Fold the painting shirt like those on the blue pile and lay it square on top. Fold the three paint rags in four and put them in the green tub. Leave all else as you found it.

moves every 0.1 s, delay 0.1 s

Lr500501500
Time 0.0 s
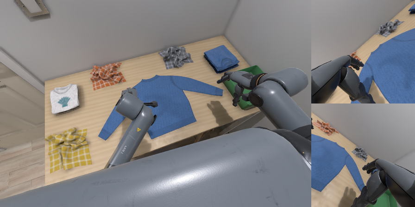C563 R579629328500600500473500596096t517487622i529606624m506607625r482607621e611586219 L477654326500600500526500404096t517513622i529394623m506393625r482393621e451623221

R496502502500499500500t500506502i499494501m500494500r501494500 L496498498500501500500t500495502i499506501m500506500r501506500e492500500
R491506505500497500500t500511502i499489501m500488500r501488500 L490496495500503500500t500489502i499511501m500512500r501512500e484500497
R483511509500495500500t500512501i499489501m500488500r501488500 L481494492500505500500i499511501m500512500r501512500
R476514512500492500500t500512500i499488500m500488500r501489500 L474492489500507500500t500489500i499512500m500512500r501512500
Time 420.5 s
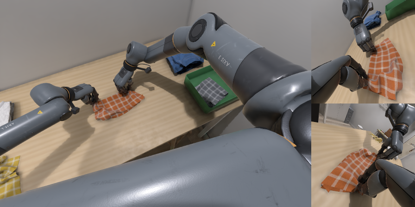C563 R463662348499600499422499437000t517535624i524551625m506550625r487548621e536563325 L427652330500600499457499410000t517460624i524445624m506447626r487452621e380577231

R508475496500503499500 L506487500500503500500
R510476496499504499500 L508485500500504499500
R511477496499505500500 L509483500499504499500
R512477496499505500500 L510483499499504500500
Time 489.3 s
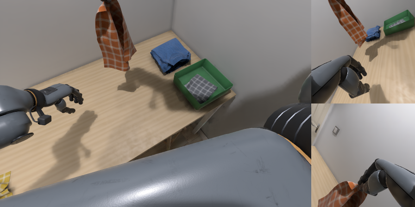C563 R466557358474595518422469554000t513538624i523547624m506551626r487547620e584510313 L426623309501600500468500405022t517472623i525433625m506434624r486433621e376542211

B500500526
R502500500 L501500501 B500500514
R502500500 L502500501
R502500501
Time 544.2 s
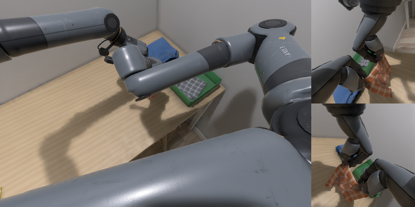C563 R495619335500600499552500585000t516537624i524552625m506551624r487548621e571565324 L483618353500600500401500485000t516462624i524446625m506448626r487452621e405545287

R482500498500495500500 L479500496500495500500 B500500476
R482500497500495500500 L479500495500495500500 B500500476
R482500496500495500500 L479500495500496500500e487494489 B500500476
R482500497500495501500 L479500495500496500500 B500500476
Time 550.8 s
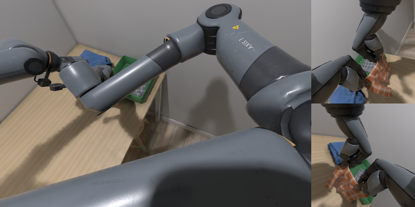C563 R453620327500600500497500600000t516537624i524552625m506551624r487548621e541558327 L435620336500600499425500434000t516462624i524446625m506448626r487452621e378537248

R518505516 L517504515e507504520
R516505516 L516505516501499500500e508503520
R515505516 L514506517
R513506517500499500500e517503500 L512507516
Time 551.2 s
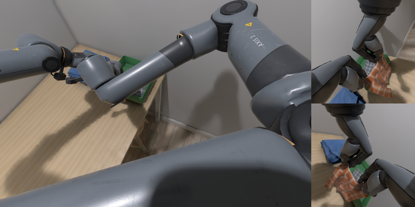C563 R461622334500600500497500600000t516537624i524552625m506551624r487548621e551557328 L443622343500600500426500433000t516462624i524446625m506448626r487452621e382540259

R511508518e514506499 L510507516
R509510517 L509509517
R508511517 L508511518
R508513517 L507514517
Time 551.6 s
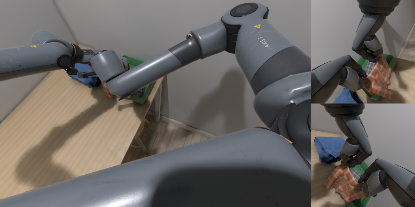C563 R465625341500600500496500600000t516537624i524552625m506551624r487548621e555558328 L447625350500600500426500433000t516462624i524446625m506448626r487452621e385542265

R508514517 L506515516
R508515516 L506515516
R507515514 L506514515
R506514513 L506514513
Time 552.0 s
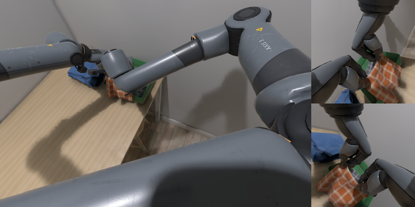C563 R469632349500600500497500600000t516537624i524552625m506551624r487548621e559561327 L450632358500600500426500433000t516462624i524446625m506448626r487452621e391549273

R505513511 L505513511
R505512509 L503512509
R503510507 L502510506
R502507505 L501507504
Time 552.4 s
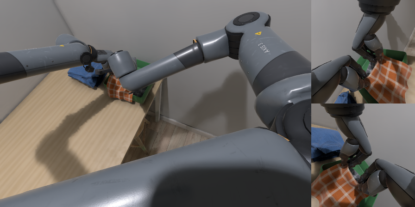C563 R470638353500600500497500600000t516537624i524552625m506551624r487548621e559563327 L452638362500600500426500433000t516462624i524446625m506448626r487452621e394553277

R501503502 L501504503
R501501501
hold
hold
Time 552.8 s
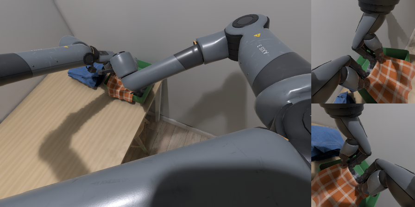C563 R471639355500600500497500600000t516537624i524552625m506551624r487548621e560564327 L452639364500600500426500433000t516462624i524446625m506448626r487452621e395554278

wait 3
R501501501 L501501501
R502503503 L502503503
R504505506e501499500 L502505506
R504506507500500499500e500499500 L503506508
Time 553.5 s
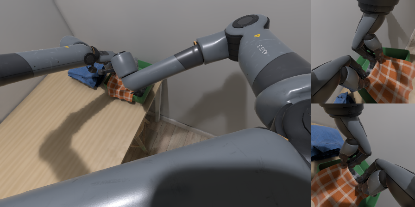C563 R471640355500600500497500600000t516537624i524552625m506551624r487548621e560564327 L453640364500600500426500433000t516462624i524446625m506448626r487452621e395554278

R505507509 L503507509
R505508509 L503507509
R505507509 L504507510
R506507510 L504506510
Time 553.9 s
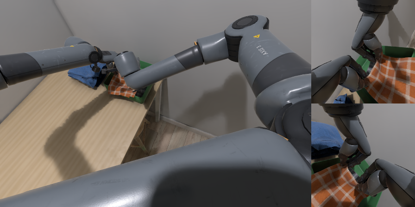C563 R473643359501600500497500600000t516537624i524552625m506551624r487548621e560565326 L454643368500600500426500433000t516462624i524446625m506448626r487452621e400558282

R506506511 L504506510
R506505511 L504506511
R505505511 L504506511e512504508
R505506511 L504505511
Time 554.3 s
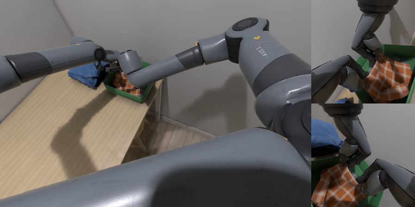C563 R475646364500600500497500600000t516537624i524552625m506551624r487548621e561566326 L456646373500600500426500433000t516462624i524446625m506448626r487452621e405561285

R505507510 L504506511
R505507510e500499500 L504508510
R505508508 L503508508
R504509506 L502509506
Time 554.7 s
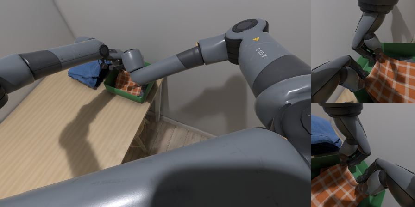C563 R477649368500600500497500600000t516537624i524552625m506551624r487548621e561566326 L458649377500600500426500433000t516462624i524446625m506448626r487452621e410564288

R502511504 L501510504
R502510502 L500510503
R501509501 L500509502
R501507500 L500506501
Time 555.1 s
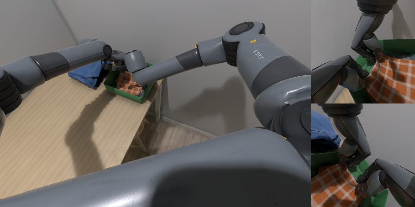C563 R477653370500600500497500600000t516537624i524552625m506551624r487548621e560568326 L459653379500600500426500433000t516462624i524446625m506448626r487452621e413567288

R501504500 L499503500
hold
hold
L500500500500500501500
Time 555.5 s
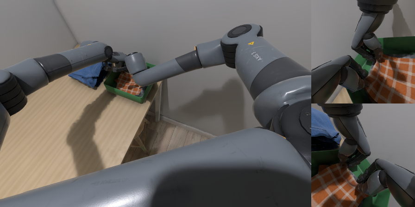C563 R478655370500600500497500600000t516537624i524552625m506551624r487548621e560569325 L459655379500600500426500433000t516462624i524446625m506448626r487452621e414569288

hold
hold
L499499500
hold
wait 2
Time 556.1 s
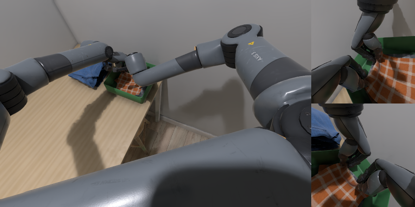C563 R478655370500600500497500600000t516537624i524552625m506551624r487548621e560569325 L459655379500600500426500433000t516462624i524446625m506448626r487452621e414568289

hold
hold
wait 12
L499500500501500500500
R501500500501500499500
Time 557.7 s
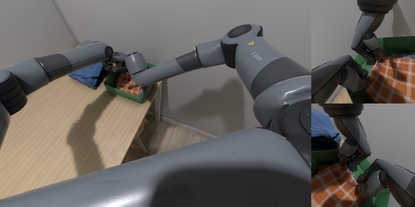C563 R478655370500600500497500600000t516537624i524552625m506551624r487548621e560569325 L459655379500600500426500433000t516462624i524446625m506448626r487452621e414568289

R501500500502500499500 L499500500502500499500
R501500500503500499500 L500499501
R500500500503499499500 L499500501503500499500
R501500501503499498500 L500500501504501498500
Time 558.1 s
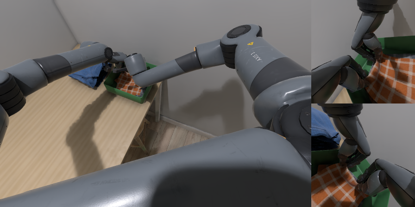C563 R478655370501600502497498600000t516537624i524552625m506551624r487548621e559569325 L459655379501600502426502433000t516462624i524446625m506448626r487452621e413569288

R501500501504500498500 L499500501504500498500
R501500500504500498500 L499500501504500499500
R501501500504500498500 L499500501504500499500
R502501501504500498500 L500500502504500498500
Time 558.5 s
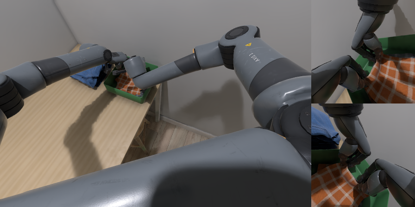C563 R478655371504600508496493600000t516537624i524552625m506551624r487548621e559570325 L459655380503600507426507434000t516462624i524446625m506448626r487452621e412570287

R502501502504500498500 L500500502504500498500
R502501502504500498500 L500500502504500498500
R502501501504500499500 L500500502505500498500
R502501501504500499500 L500500502505500498500
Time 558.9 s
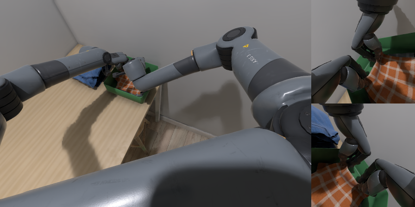C563 R478655372506599514496486599000t516537624i524552625m506551624r487548621e557571325 L460655381506599514426514434000t516462624i524446625m506448626r487452621e410571285

R502501501504500498500 L500500501504500499500
R501501501504500498500 L499500501504500499500
R501501501504500498500e495498501 L499501502504500498500
R502500501505500498500 L500501502504500498500
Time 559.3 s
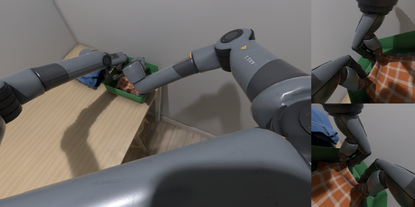C563 R479656373508598520496481598000t516537624i524552625m506551624r487548621e556571325 L460655382508598520426520435000t516462624i524446625m506448626r487452621e409573284

R502500502505500498500 L500500502505500498500
R502501502504500498500 L500500502505500498500
R501501501504499498500 L499500501504500498500
R502501501504500498500 L500500502504500499500
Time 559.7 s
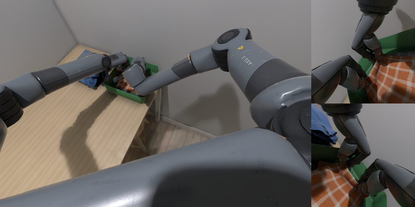C563 R479656374511596526495474597000t516537624i524552625m506551624r487548621e555572325 L461655383511596526427526437000t516462624i524446625m506448626r487452621e409576282

R502501502504500498500 L500501502504500499500
R502502502504500498500 L500501502504500498500
R501502502504500498500 L500501502505500498500
R502501501504500498500 L501501502505500498500
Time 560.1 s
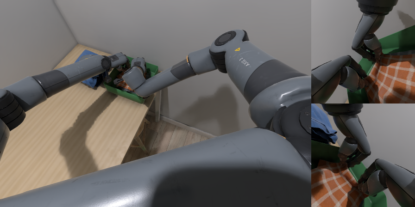C563 R480656375513594532494469595000t516538624i524552625m506551624r487548621e553573324 L461656384514594531428531438000t516462624i524446625m506448627r487452621e409579281

R502501501505500498500 L501501503504500498500
R502502502505500498500 L501501502504500499500
R502502502504500498500 L501501502504500499500
R502501502503500498500 L500501502504500498500
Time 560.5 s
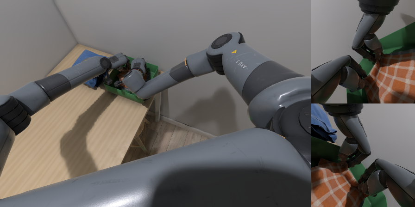C563 R480657376515592537493464593000t516538624i524552625m506552624r487548621e552574324 L462656385516592536428536440000t516462624i524446625m506448627r487452621e409582279

R502501501503500498500 L500501502503500498500
R501501501503500499500 L500501501503500499500
R501501501502500499500 L500500502
L500500501502500500500
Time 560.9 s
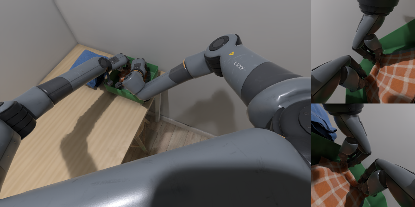C563 R481657377517590541493460591000t516538624i524552625m506552624r487548621e551575323 L462657386518590541429540442000t516462624i524446625m506448627r487452621e411586277

L500499501
R501500500501500500500
hold
hold
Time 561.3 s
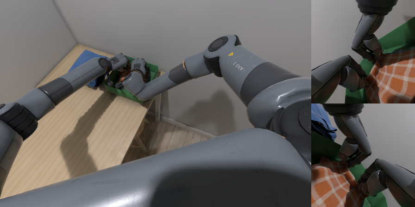C563 R481657377518589542492459591000t516538624i524552625m506552624r487548621e551576323 L462657386518589542429541443000t516462624i524446625m506448627r487452621e411586277

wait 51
R501497500499500500500 L499497500499500500500
R500494499498500501500 L499494499498500501500
R500491498497500501500 L499490499497500501500e492481507
R499489497496500501500 L498488498496500502500
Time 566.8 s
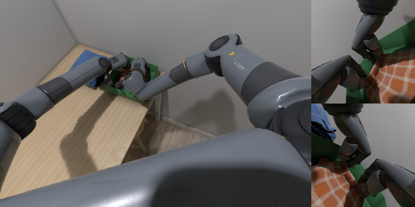C563 R481656377517590540493460591000t516538624i524552625m506552624r487548621e552574324 L462656386517590540429539442000t516462624i524446625m506448627r487452621e409582279

R499487497495501502500 L497486496495500502500
R498485495494501503500 L496484495494500502500
R497483493493500503500e508486505 L496482494493500503500
R497482493493500502500 L496481493493500503500
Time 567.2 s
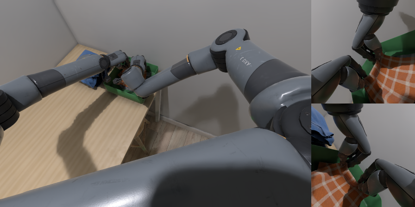C563 R480651375514593534495466594000t516538624i524552625m506552624r487548621e555572325 L461651384515593534428534439000t516462624i524446625m506448627r487452621e406574281

R497482492493500502500 L495481491493500503500
R496481490493500503500 L495481490493500503500
R496481488493500503500 L494480488493500503500
R495482487493500503500 L494480486493500503500
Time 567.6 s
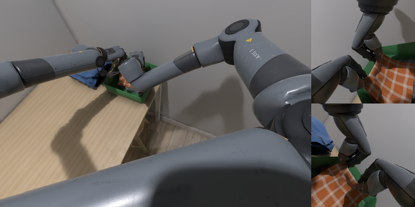C563 R478643372510596525495476597000t516538624i524552625m506551624r487548621e558566326 L460643381511596525427525436000t516462624i524446625m506448627r487452621e403561283

R494482486493500502500e504489502 L493480486493500503500
R494482485494500502500e503489502 L493482485493500503500
R494483485494501502500e502490502 L493483485494500502500
R494486484494501502500 L493484484494500502500e491482493
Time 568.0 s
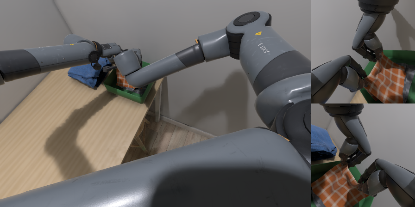C563 R476635365507599515496485599000t516538624i524552625m506551624r487548621e560562327 L457635375507599515426515434000t516462624i524446625m506448627r487452621e398553281

R493486484495500502500 L492485483494500502500e491481493
R493487483495500502500e501497500 L493486483495501503500e491484491
R493488482495500502500e500498500 L493487482495501502500e491487489
R493489481496500501500e499496501 L492487481495500502500
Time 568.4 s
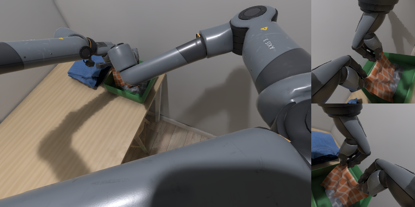C563 R472629357503600506497494600000t516538624i524552625m506551624r487548621e561560327 L454629366503600507425507434000t516462624i524446625m506447627r487452621e394545277

R492489481496500501500 L491488480495500502500
R491489481496500502500 L491488481496500502500
R492489481496500502500 L491489481496500502500
R492489480497500501500 L492489480497500501500
